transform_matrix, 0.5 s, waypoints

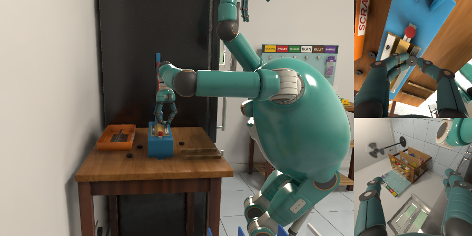R 119 -243 624, -49 -50 -71, 70 26 -66, 126, tips 0 -75 146, 12 74 147, -12 74 147. L 525 19 99, 0 1 -100, -79 -62 0, 14, tips 0 16 145, 12 -16 146, -12 -15 146. Base. Camera 307 1211 381, 13 -97 -21, -99 -14 1
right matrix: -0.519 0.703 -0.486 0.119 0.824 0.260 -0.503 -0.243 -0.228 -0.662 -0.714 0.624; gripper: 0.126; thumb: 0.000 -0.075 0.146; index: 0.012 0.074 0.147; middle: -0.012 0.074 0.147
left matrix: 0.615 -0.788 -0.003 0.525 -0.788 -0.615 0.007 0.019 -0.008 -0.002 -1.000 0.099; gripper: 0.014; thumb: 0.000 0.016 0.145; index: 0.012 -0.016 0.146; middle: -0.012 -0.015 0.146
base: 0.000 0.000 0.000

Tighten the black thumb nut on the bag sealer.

left matrix: -0.512 -0.859 -0.005 0.526 -0.859 0.512 0.007 0.020 -0.004 0.008 -1.000 0.099; gripper: 0.000; thumb: 0.000 0.005 0.140; index: 0.012 -0.007 0.143; middle: -0.012 -0.007 0.143
